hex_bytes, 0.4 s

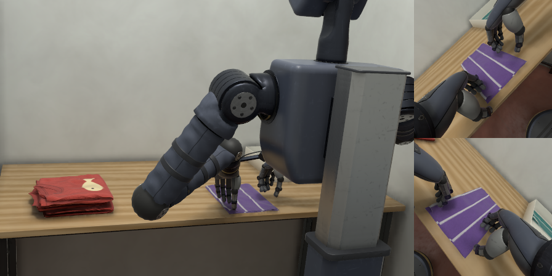R 251 558 1563, -5 99 -11, -64 5 77, 44, tips 15 17 124, 21 76 125, 4 76 125, -12 77 122, -28 79 109. L 126 571 1467, 11 99 -3, 3 -4 -100, 44, tips 15 -17 124, 21 -76 125, 4 -76 125, -12 -77 121, -28 -78 109. Base. Camera 610, 2 24 97, 100 -7 0

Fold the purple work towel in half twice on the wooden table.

8A45ED8A57C88099048A08008008008008008008008008008008008008008008007FB800800800800800895800800800800800800800800800800800800800800800800800800
